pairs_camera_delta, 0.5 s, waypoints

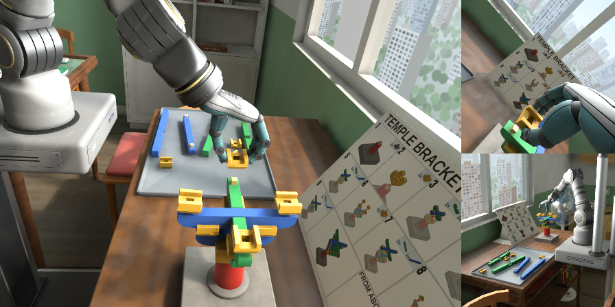R 10 3 497, -1 85 52, 99 -5 9, 28, tips 13 19 104, 20 59 105, 6 59 105. Base. Camera 493, 10 -86 -51

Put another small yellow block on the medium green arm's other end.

position x=+1 y=+13 z=+6 rotation rx=-1.1 ry=+0.3 rz=+0.3 grip=-15 thumb thumb_x=+1 thumb_y=+11 thumb_z=-2 index index_x=-1 index_y=-6 index_z=-1 middle middle_x=+0 middle_y=-5 middle_z=-1 | base forward=+0 left=+0 turn_left=+0.0
